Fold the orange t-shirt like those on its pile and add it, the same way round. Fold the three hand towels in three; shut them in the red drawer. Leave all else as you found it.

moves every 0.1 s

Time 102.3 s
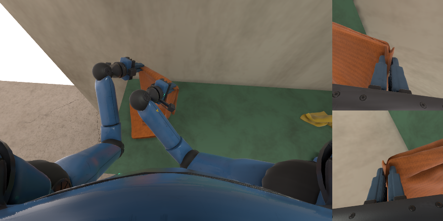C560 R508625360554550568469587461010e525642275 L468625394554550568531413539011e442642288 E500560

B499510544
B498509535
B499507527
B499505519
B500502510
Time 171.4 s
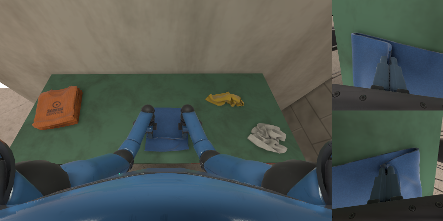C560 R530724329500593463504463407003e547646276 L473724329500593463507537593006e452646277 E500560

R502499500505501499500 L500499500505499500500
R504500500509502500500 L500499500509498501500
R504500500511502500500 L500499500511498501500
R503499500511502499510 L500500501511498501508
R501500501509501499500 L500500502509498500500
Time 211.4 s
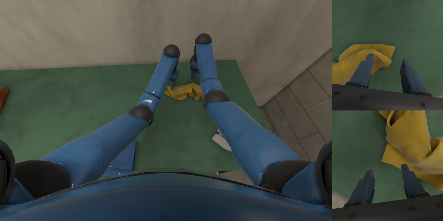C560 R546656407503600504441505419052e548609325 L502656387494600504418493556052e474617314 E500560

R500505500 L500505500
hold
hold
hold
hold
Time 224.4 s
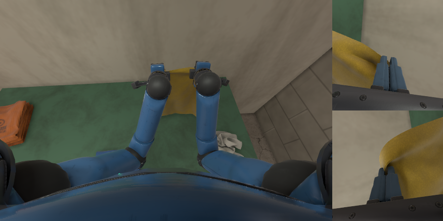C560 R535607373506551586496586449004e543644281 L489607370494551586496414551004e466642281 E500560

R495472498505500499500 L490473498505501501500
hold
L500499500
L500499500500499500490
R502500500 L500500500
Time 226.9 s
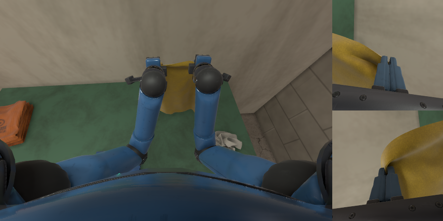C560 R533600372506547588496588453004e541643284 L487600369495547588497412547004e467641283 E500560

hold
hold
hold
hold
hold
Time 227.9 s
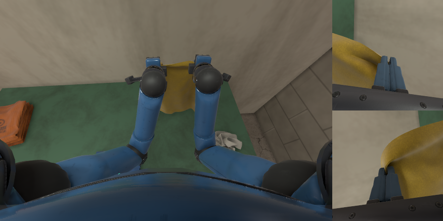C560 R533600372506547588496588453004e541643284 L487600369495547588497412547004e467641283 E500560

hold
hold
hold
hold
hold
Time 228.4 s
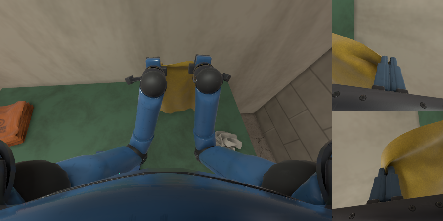C560 R533600372506547588496588453004e541643284 L487600369495547588497412547004e467641283 E500560

hold
hold
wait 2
B497495502
B492487505
B486478508
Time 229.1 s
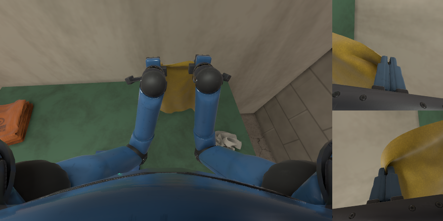C560 R534600372506548588497588453004e543643283 L487600369495547588496412547004e469641282 E500560

B481472511
B477467513
B477465513
B479467512
B482473511
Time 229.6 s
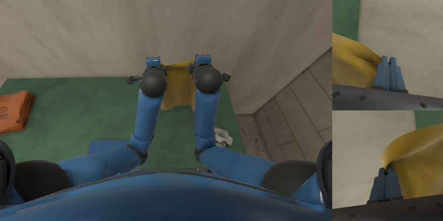C560 R533600373505547588496588453004e540643286 L486600370494547588497412547004e466641285 E500560

B486480508
B493489504
hold
hold
hold
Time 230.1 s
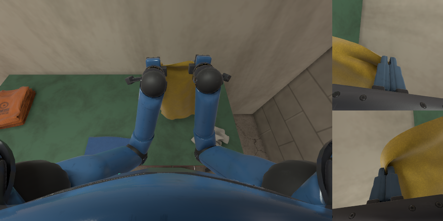C560 R533600372506547588496588453004e541643284 L487600369494547588497412547004e467641283 E500560

hold
hold
hold
R501499499500500500500 L501499499
hold
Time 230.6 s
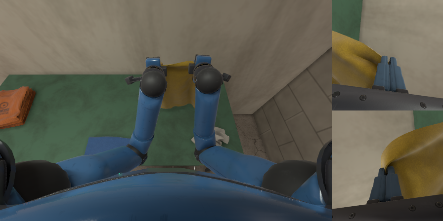C560 R533600372505547588496588453004e541643285 L487600369494547588497412547004e467641284 E500560

hold
R500501501
hold
hold
hold
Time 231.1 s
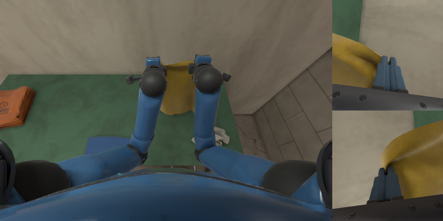C560 R533600372505547588496588453004e541643284 L487600369495547588497412547004e468641283 E500560

hold
R500501504 L499501503
R496501522500500500500 L496501523500501500500
R493501541 L494501543
R492501550499500501500 L493502552499501500500
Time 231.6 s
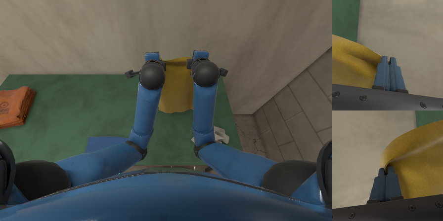C560 R531600381505548588496588453004e540640290 L486600379495547588498412547004e467639289 E500560

R493502549 L494502552
R493502545 L494502548500501500500
R493501541500499501500 L495501543500502500500
R493500536 L495501538
R494501533500499501500 L495502535500501499500
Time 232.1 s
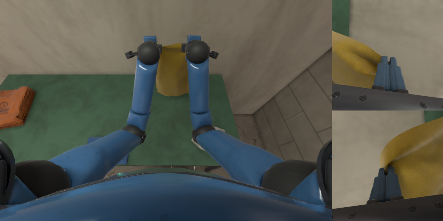C560 R528601402503549587495587451004e538632302 L483601401497548588499412548004e465631301 E500560

R495502531 L496503532499502499500
R496503529500500501500 L497503530
R496504525500500501500 L497504526
R497503521500499501500 L498504522500501500500
R498503515500499501500 L499504516499502500500
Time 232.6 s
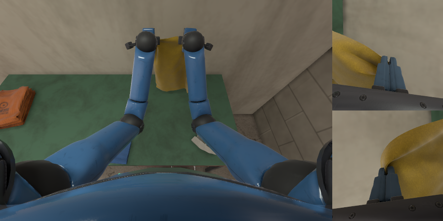C560 R525603419502550587493587450004e538626309 L481602419499549587500413549004e463625309 E500560

R499503511500499501500 L499504511
R500505507499500501500 L499504507499501500500
R500506505498500500500 L500506505498501500500
R500508504498500500500 L501509504498500500500
R501511504498500500500 L500512504498500500500
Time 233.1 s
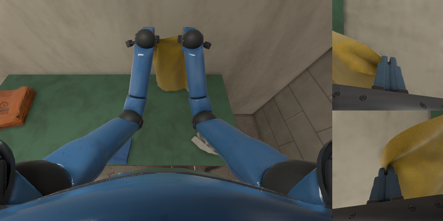C560 R524605423500552586493586449004e538624312 L481605424500552586500414552004e463623312 E500560

R501513503497500500500 L500513503497500500500
R500514502497500500500 L500514502497500500500
R500513500498500500500 L500513500498500500500
R500514497498500500500 L500514497497500500500
R500514491497500500500 L500514491497500500500
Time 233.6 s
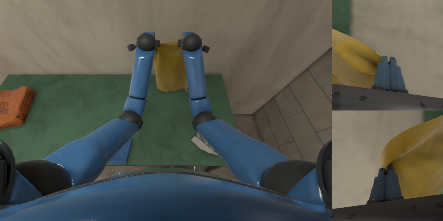C560 R525613424500556583493583445004e539625310 L481613424500556583500417556004e462624311 E500560

R500514485497500500500 L500514485498500500500
R500515478497500500500 L500514478498500500500
R500515473497500500500 L500515472497500500500
R500516470497500500500 L500516470497500500500
R500517471497500500500 L500517471497500500500
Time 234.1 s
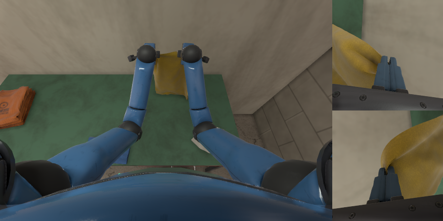C560 R524621414500560580492580441004e540633301 L481621414500559580500420559004e461632302 E500560

R500517473497500499500 L500518473496500500500
R500518474496500499500 L500518474496500500500
R500518474496500500500 L500518474496500500500
R500518473496500500500 L500519473496500500500
R500519472496500500500 L500519472496500500500
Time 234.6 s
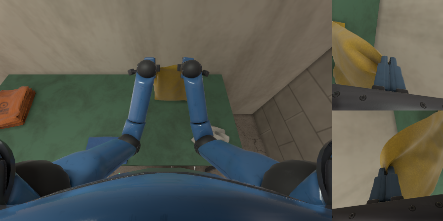C560 R524631399500564577493576436004e541640290 L481631399500564576500424564004e459639291 E500560

R501519471496500500500 L500519471495500500500
R501520471496500500500 L500519471495500500500
R500520471495500500500 L500520471496500500500
R500521472495500500500 L500521471496500500500
R500521472496500500500 L499522471496500500500
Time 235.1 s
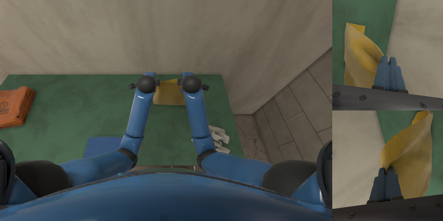C560 R524643382500571571493571430004e544646276 L481643382500570571500429570004e456645278 E500560

R500522472496500500500 L499522472496500500500
R500523471496500499500 L500522472495500500500
R500523471496500499500 L500523472495500500500
R500524472496500500500 L500525472496500500500
R500526472495500500500 L500526472496500500500
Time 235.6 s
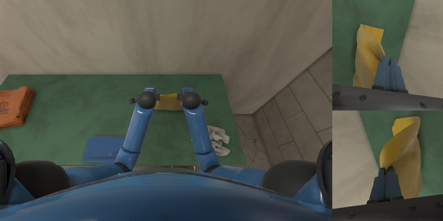C560 R524656366500575566493566425004e548650261 L480656366500576565501435576004e451649264 E500560

R500528472495500500500 L500527472496500500500
R500528472496500500500 L500528472496500500500
R500529472496500500500 L500529472496500500500
R501529472496500500500 L500529472496500500500
R501529473496500500500 L500530472495500500500
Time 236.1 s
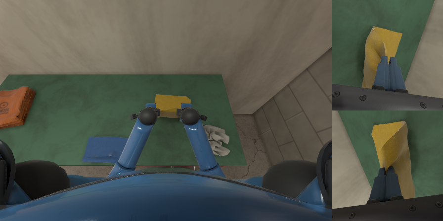C560 R524672351500580560493560420004e554651246 L480671351500580560500440580004e445651249 E500560

R500529473496500500500 L500529473495500500500
R500529474495500500500 L500528474496500500500
R500528475495500500500 L500528475496500500500
R500527476496500500500 L500528475496500500500
R500527476 L500526476497500500500
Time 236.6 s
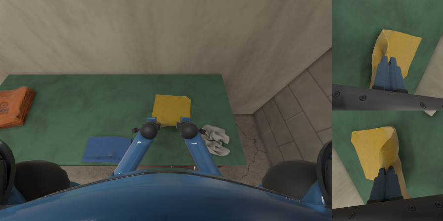C560 R524686338500584554493554416004e560649235 L480686338500584554500446584004e438650239 E500560

R500526477498500500500 L500525477
R500525477 L500525477
R500524477 L500525477498500500500
R500525478499500500500 L500524478
R500524480 L500524479
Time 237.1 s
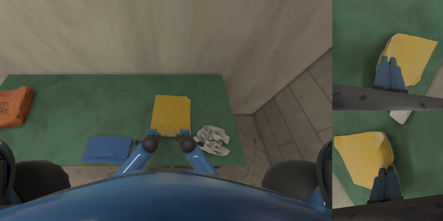C560 R524701325500585552492552415004e567647227 L480701325500586552500448586004e431648232 E500560

R500523481498500500500 L499524480499500500500
R501523481 L500523482498500499500
R500522482 L500522483
R500521484499499500500 L500521484
R500520486 L500519485
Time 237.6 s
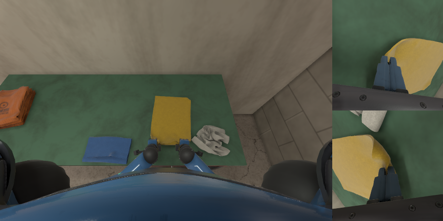C560 R524714315500586551493551414004e572645224 L480714315500586551500449586004e425646230 E500560

R500519487 L500519486
R500518488 L500518488
R501517489 L500516490
R501510493 L500510494
R500503498
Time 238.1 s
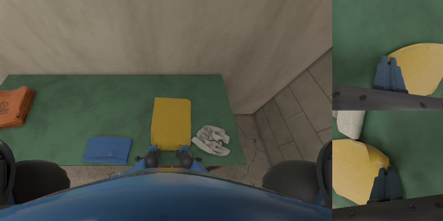C560 R524723309500586551493551414004e575644225 L480723309500586551500449586004e422646230 E500560

hold
hold
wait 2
R500499500
L499499499
hold
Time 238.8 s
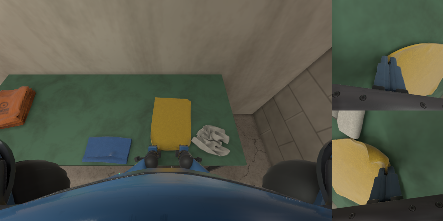C560 R524723309500586551493550414004e575644225 L480722309500586550500450586004e422646230 E500560

hold
hold
R499502499494501499500 L499502499494500500500
R497504498488501499500 L498504497488500500500
R497503498485500499500 L497503497486500500500
R498502498486500499512 L498502497486500500513
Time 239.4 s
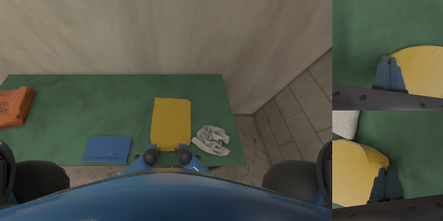C560 R523724308501592538493538408004e570646227 L479724308500592538500462592004e426647230 E500560

R499501497489500499500 L498501497488500500500
R500500497491500500529 L498499497491500500530
R501498497492500500500 L498498496492500501500
R501498496492500500531 L499498497492500500535
R502498496492500500500 L499497498492500500500
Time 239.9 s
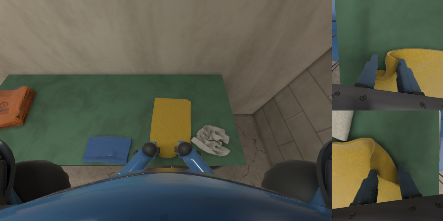C560 R523724307501598521493521403047e565648230 L478723306500598521500479598044e431648232 E500560

R502497498492500500500 L498497499493500500500
R504494498493500501500 L497495500493500500500
R506492497494500501504 L497492500493500500504
R510489497494500500500 L496489500494500500500
R513486498494501500500 L495486499494500500500
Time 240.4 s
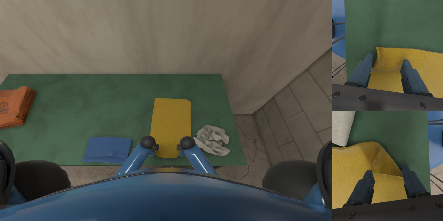C560 R526720305500600508493508401054e562648230 L476720306500600508500492600055e435649234 E500560

R515483498494501500500 L495483500494500500500
R516483498494500500500 L495483500494500500500
R510489499 L497489501
R503496500499500500500
hold
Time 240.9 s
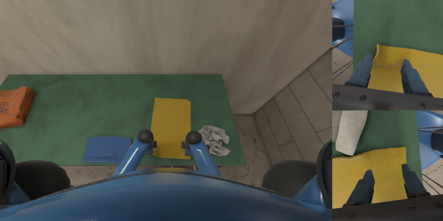C560 R532713304500600501493501400054e560648229 L475713306500600500500500600055e437649235 E500560

hold
R502506494501501500496 L501506497501502501496
R504512488503502500492 L502511496503503500492
R505514486503502499500 L502513495504503500500
R504513487503502499500 L502513495503503500500
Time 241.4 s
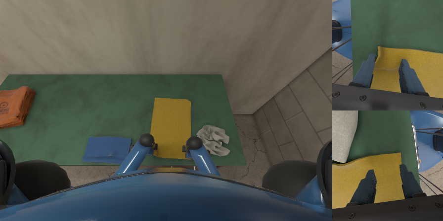C560 R533718300500600503490503401046e562647225 L475717304500600504504496600047e436649234 E500560

R503512491503501500500 L502512497502502500500
R502510495 L501511499502501500500
R501510497 L500510499501501500500
R500510497501500500500 L500510499
R500510497 L501510499501501499500
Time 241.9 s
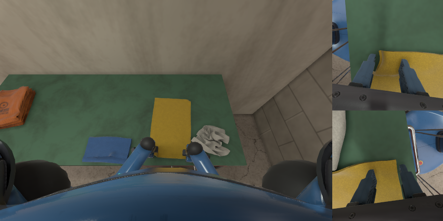C560 R534724297500600507489507401046e564646222 L476724303500600506506494600047e435649233 E500560

R501510497 L501509499
R501508498 L500508498
R500506499 L500506500
R499505500 L500505500
R500504501 L500505500
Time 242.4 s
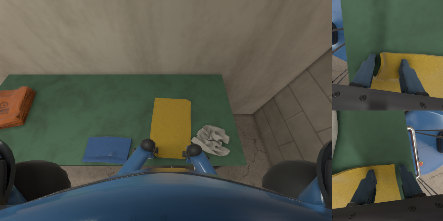C560 R534728296500600507489507401046e564646222 L476728303501600507507493600047e435649233 E500560

R500503501
R500501500500500500494 L500501500500500500493
R500501501 L500500501
R500501502500501500487 L501500503500500500486
R500501504 L501500503
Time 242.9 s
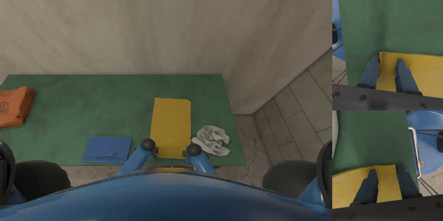C560 R534729297501600507489507401033e564646223 L476729304501600507507493599033e435649234 E500560

R500501504500500500487 L500500503500500500490
R501500503 L500500504500500500490
R501500502500500500490 L500500503500500500495
R500501503500500500490 L500500503
R500501502500500500495 L500500503500500500492
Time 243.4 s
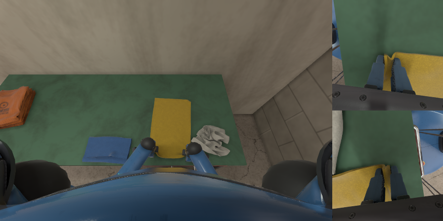C560 R535728299501600508489508401012e563646224 L476728306501600507507493599012e436649235 E500560

R501500503 L500500504
R501501503499500500495 L500500503500500501497
R500501503 L501500503
R500500503500500500500 L501500503
R501501503 L500500503
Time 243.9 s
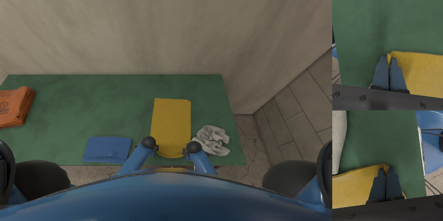C560 R535728300501600507489507401006e562647225 L476728307500600507507493599007e437649236 E500560

R501501503 L500500503
R500500502
hold
hold
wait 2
R500497499500499500500 L499496499
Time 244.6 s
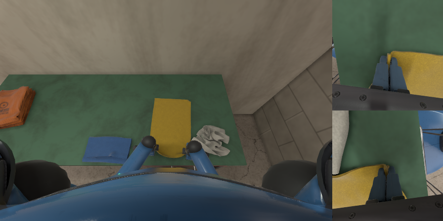C560 R535728301501600507489507401006e562647225 L476728308500600507507493599007e437649237 E500560

R500493497 L497492496500501500500
R499492494500498500500 L496492493
R498493491500498500490 L495494490
R496495486 L492495486
R494497480 L489496481
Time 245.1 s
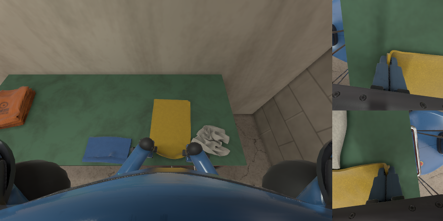C560 R534725297501600507492507401005e564646221 L474725303500600507508493599007e434648231 E500560

R491498475 L486498476
R489498473 L485499473
R491497477 L487498477
R494497484 L491497484
R496493494 L496493494
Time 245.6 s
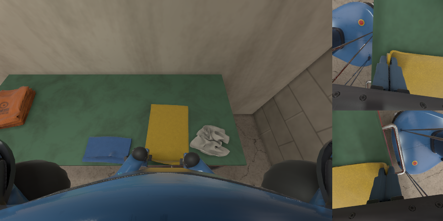C560 R529724285501600508492508401004e575643219 L467723292500600508508492599007e428644221 E500560

R499488503501500500500 L499488502501500500500
R501482509 L500483508
R501478512501500500500 L500480511501500500500
R500478515502500500500 L501479514501500500500
R501481517 L501481515501500500500
